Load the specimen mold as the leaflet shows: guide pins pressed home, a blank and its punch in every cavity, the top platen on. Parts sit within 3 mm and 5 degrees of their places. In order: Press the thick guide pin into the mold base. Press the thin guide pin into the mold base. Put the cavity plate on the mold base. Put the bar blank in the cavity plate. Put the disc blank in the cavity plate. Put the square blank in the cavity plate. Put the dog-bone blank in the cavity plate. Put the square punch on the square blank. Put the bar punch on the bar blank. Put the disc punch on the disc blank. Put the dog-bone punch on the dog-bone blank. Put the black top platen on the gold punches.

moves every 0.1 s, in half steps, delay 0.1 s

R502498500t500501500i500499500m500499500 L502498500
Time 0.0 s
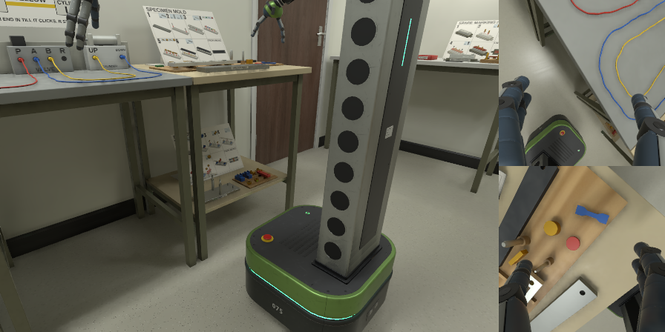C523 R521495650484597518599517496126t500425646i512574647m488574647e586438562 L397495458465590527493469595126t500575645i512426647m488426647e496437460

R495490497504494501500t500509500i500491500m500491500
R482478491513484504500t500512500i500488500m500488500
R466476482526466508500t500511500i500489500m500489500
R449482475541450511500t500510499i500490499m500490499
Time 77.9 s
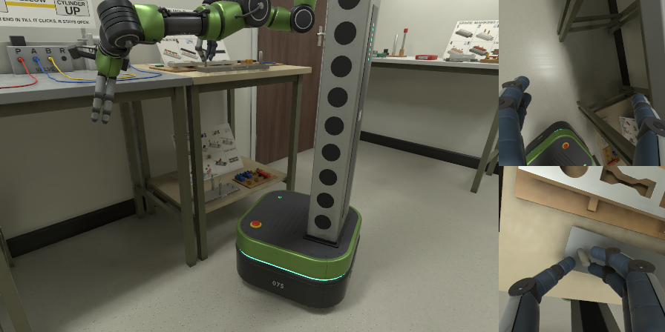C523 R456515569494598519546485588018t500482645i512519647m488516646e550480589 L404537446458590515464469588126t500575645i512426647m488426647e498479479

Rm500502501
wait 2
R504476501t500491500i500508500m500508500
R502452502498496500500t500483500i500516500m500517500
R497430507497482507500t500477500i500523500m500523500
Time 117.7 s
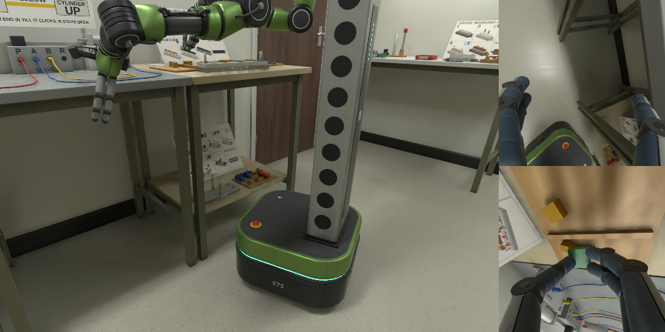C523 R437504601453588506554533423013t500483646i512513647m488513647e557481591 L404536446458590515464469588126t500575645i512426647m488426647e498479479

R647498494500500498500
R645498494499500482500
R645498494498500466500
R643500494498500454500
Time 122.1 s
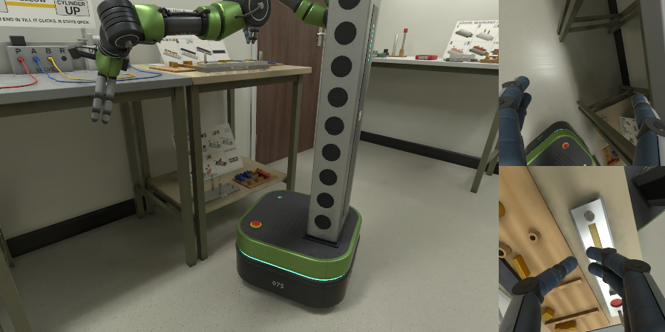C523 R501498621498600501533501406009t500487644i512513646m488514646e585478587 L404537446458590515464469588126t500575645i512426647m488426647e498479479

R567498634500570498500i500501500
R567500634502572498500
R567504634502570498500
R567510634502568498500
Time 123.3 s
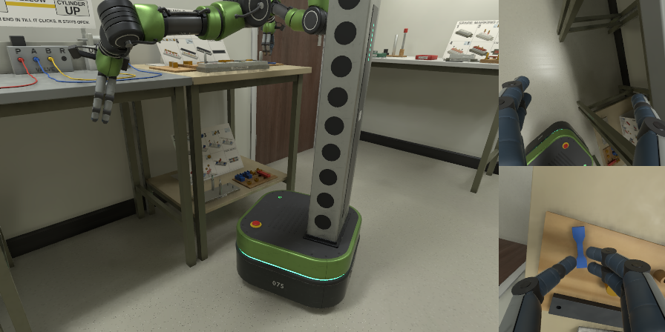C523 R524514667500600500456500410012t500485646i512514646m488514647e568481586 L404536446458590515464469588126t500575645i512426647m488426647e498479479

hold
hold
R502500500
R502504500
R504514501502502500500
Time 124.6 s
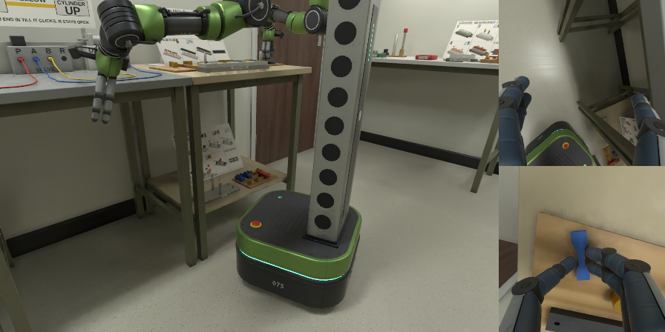C523 R524522667501600501455502411012t500485646i512514646m488514647e569481585 L404537446458590515464469588126t500575645i512426647m488426647e498479479

hold
Rt500504500i500497501m500495500
Rt500505500i500496500m500494499
Rt500505500i500496500m500494499
Rt500505500i500494500m500494500
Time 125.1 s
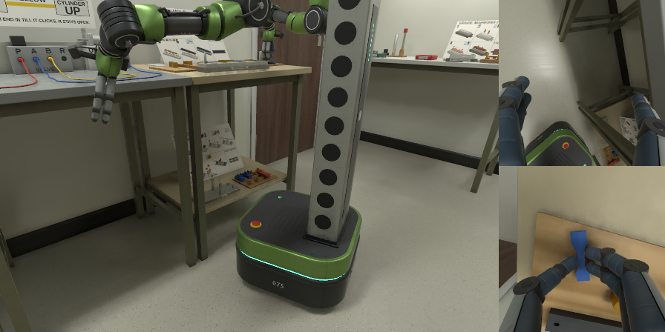C523 R524522667501600501455502411006t500488646i512512647m488510647e570481585 L404537446458590515464469588126t500575645i512426647m488426647e498479479

Rt500505500i500495500m500495500
Rt500505500i500495500m500496500
Rt500502499i500498499m500498499
Rt500505497i500496498m500496498
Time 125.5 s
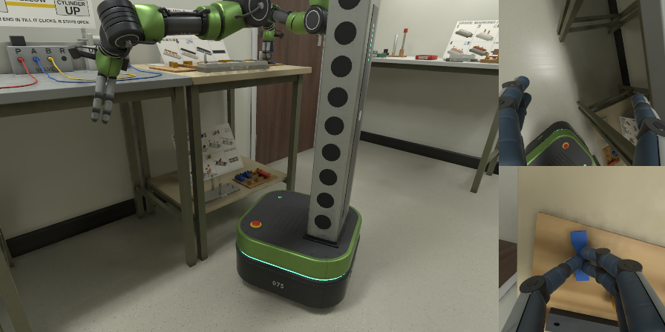C523 R524522667501600501455502411000t500492646i512508647m488506647e570481585 L404537446458590515464469588126t500575645i512426647m488426647e498479479

Rt500505497i500495497m500495497
Rt500507496m500494497
Ri500494497
R502496502t500508496m500493497
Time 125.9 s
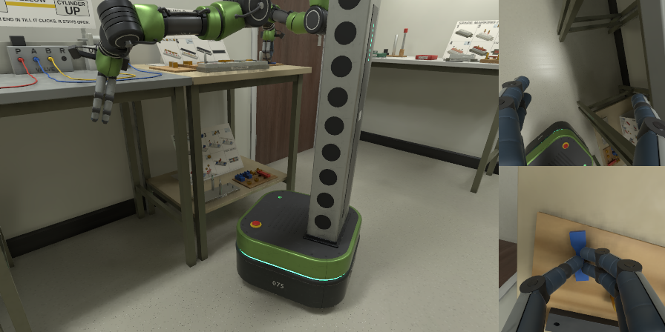C523 R524522667501600501455502411000t500493645i512507646m488506646e570481585 L404537446458590515464469588126t500575645i512426647m488426647e498479479

R502490502t500509496i500493497
R502482502m500492497
R504476499
R504472499
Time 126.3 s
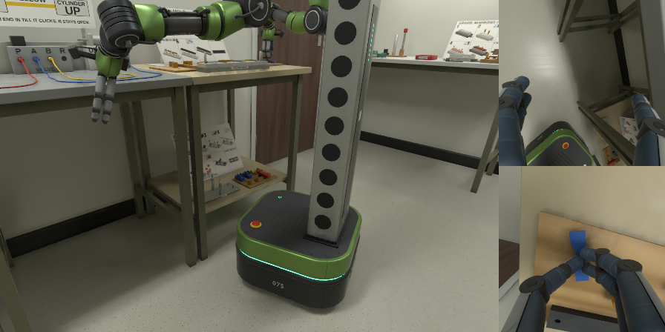C523 R524520667501600501455502411000t500493645i512507646m488506647e569481585 L404537446458590515464469588126t500575645i512426647m488426647e498479479

R502472500
R502480500
hold
hold
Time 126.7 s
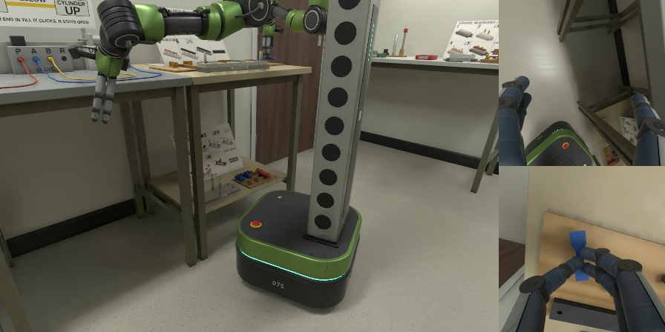C523 R524516667501600501455502411000t500493645i512507646m488506647e569481585 L404537446458590515464469588126t500575645i512426647m488426647e498479479

hold
hold
R499476496500498502500
R494454487505494503500
R480438459516486511500
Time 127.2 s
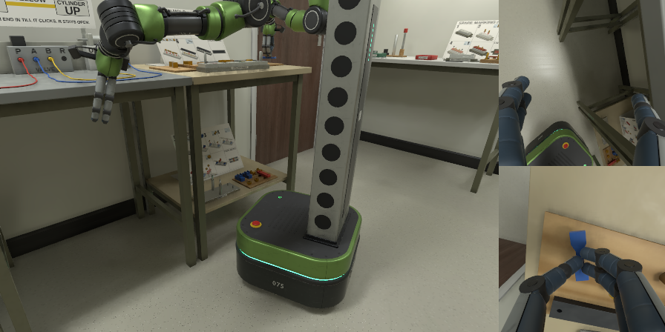C523 R523513666500600502456502410000t500493645i512507646m488506647e569481585 L404537446458590515464469588126t500575645i512426647m488426647e498479479

R464438427528476517500
R451454399540466527500
R442472384543456535500
R439486377539450538500
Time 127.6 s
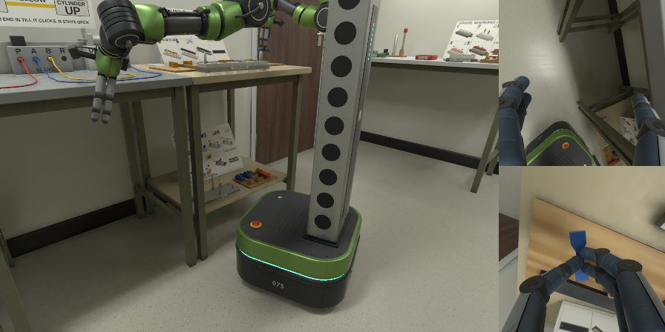C523 R515505653486597520470516406000t500493645i512507646m488506647e585477576 L404537446458590515464469588126t500575645i512426647m488426647e498479479

R437494375533444537500
R435498376524442530500
R433502376514438524500
R431502378506438509500
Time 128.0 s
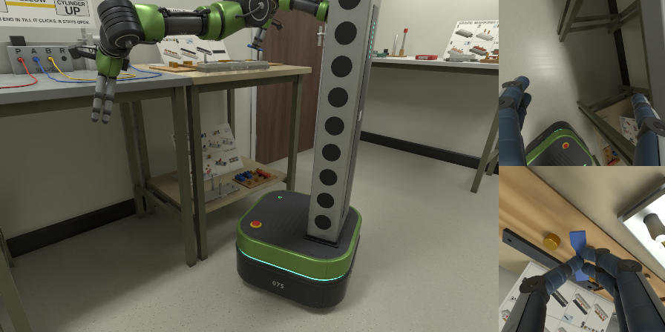C523 R506504635465589528493528404000t500493645i512507646m488506647e605471578 L404536446458590515464469588126t500575645i512426647m488426647e498479479

R431502378497438494500
R427500379492440477500
R425500377487442464500
R423500378487446453500
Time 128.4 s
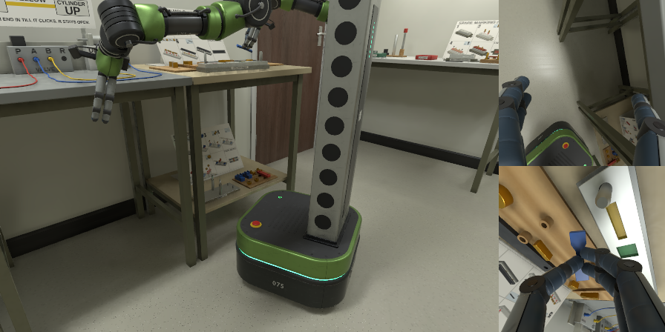C523 R492504612463592512531525408000t500493645i512507646m488506647e603472594 L404536446458590515464469588126t500575645i512426647m488426647e498479479

R423502378488450447500
R428516383492456447500
R436530396495462452500
R456544425496474466500
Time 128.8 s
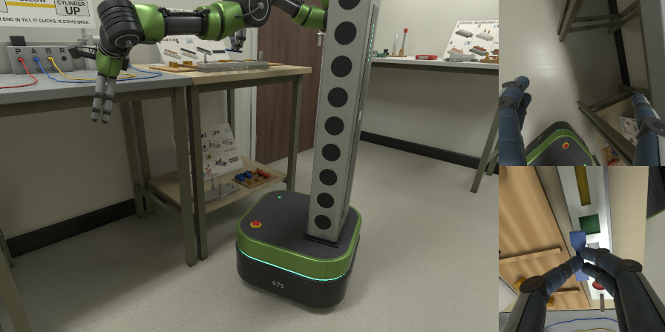C523 R482506595486599503556510418000t500493645i512507646m488506647e583479595 L404537446458590515464469588126t500575645i512426647m488426647e498479479

R476550458
R493538483
R501520496498498498500
hold
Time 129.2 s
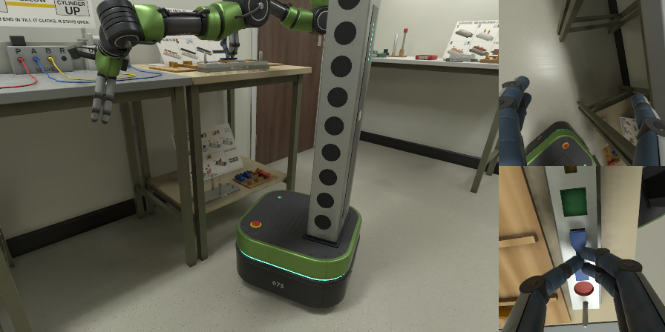C523 R478513588498600501563502423000t500493645i512507646m488506647e571481594 L404537446458590515464469588126t500575645i512426647m488426647e498479479

hold
hold
hold
R500502502
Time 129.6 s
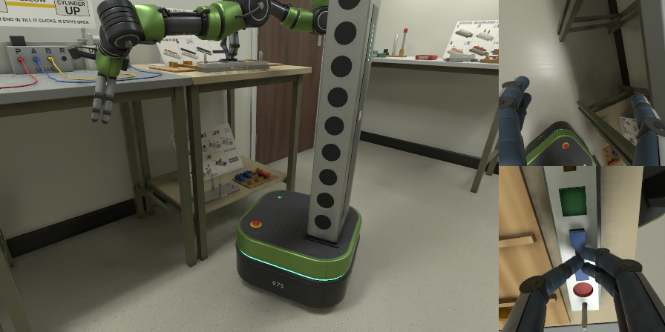C523 R478514587498600500564502423000t500493645i512507646m488506647e571481594 L404537446458590515464469588126t500575645i512426647m488426647e498479479

R499506504498500500500
R499508504
R501508504
R502508502
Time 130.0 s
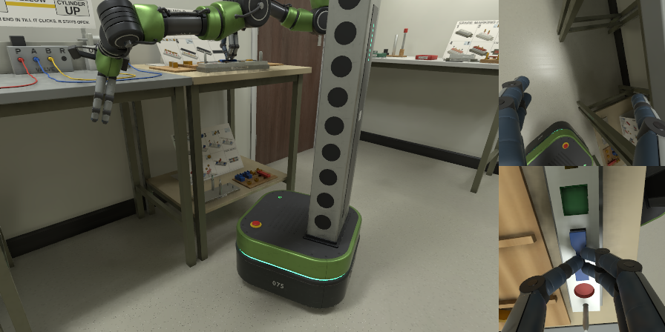C523 R477515588498600499564501423000t500493645i512507646m488506647e571481593 L404537446458590515464469588126t500575645i512426647m488426647e498479479

R504508501
R504508501500500500500
hold
R502504502
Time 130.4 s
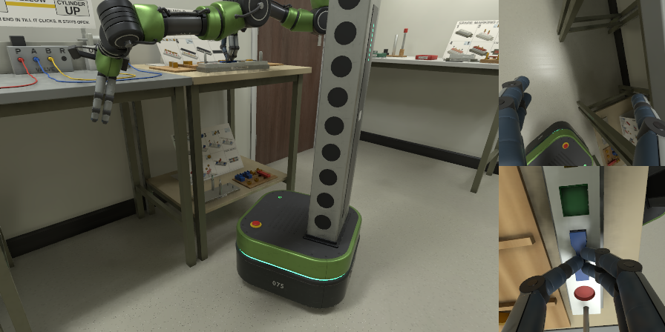C523 R477516588498600499564501423000t500493645i512507646m488506647e572481593 L404537446458590515464469588126t500575645i512426647m488426647e498479479

hold
hold
R502500500
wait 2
R502500502500500500500t500507496i500494497m500493496
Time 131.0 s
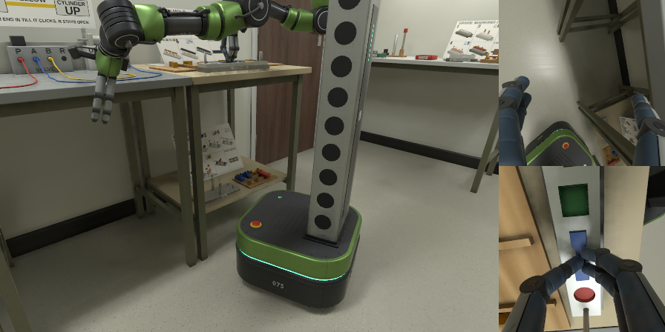C523 R477516588498600499564501423000t500493645i512507646m488506647e572481594 L404537446458590515464469588126t500575645i512426647m488426647e498479479

Rt500501499i500499499m500499498
Rt500494500i500505500m500506499
Rt500491501i500507500m500508500
Rt500491502i500508501m500509501
R502498500t500495501i500505501m500505501
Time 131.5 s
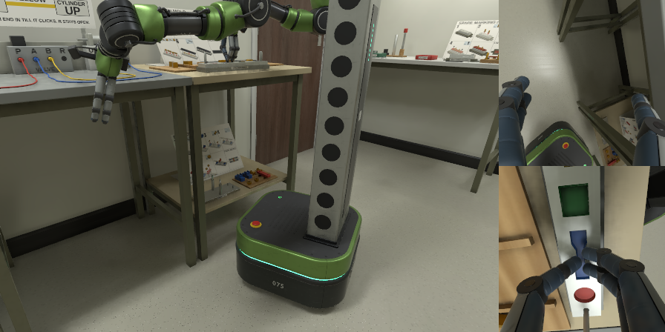C523 R477517588498600499564501423007t500487645i512511646m488511646e572481593 L404537446458590515464469588126t500575645i512426647m488426647e498479479

Ri500502500
hold
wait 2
R501476504t500492500i500508500m500508500
R495452507501498506500t500486500i500514500m500514500
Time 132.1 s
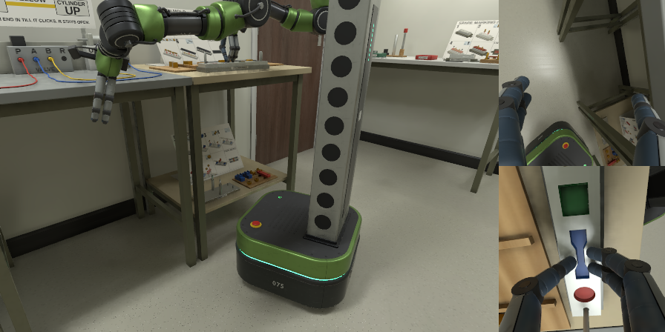C523 R477516588498600499564501423013t500484645i512514646m488514647e571481593 L404537446458590515464469588126t500575645i512426647m488426647e498479479

R470438526501494526500
R441442545503488550500
R416460564509482570500
R402478575515478572500
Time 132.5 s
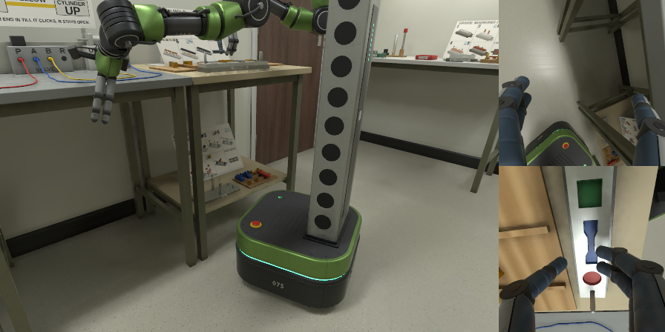C523 R470508592482598500566512426039t500471646i512527646m488527647e575480593 L404537446458590515464469588126t500575645i512426647m488426647e498479479

R392490579518476556500
R384496580519476529500
R377498581515476493500
R371500584511474459500
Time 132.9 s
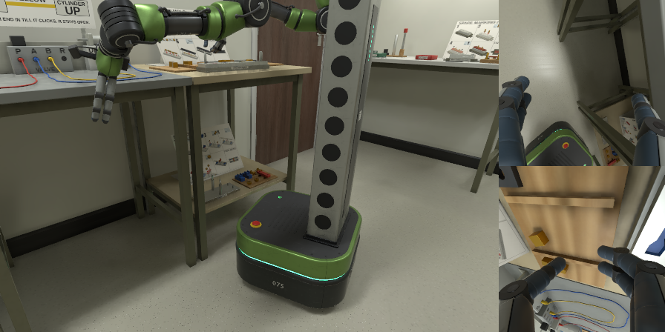C523 R452506605456590504569536437041t500470645i512528646m488528647e569481592 L405536446458590515464469588126t500575645i512426647m488426647e498479479

R373508582502476435500
R384518576494476424500
R417530556491482439500
R452536535493490461500
